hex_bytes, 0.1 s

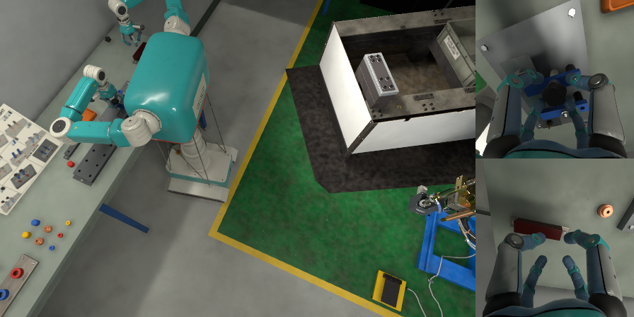R -588 1158 1208, 1 100 0, -84 1 -55, 40, tips 0 -27 123, 27 0 123, 0 27 123, -26 0 123. L -649 1203 843, 0 100 1, -100 1 -5, 46, tips 0 30 123, 30 0 123, 0 -30 123, -30 0 124. Base. Camera 1298, -1 92 40, 100 1 0

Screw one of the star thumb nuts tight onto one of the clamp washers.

800800800800800800AEF8008008008008008008008008008008008008087FF7FC8097FF559A498007F48067EC80080780081C80081F800800800800800
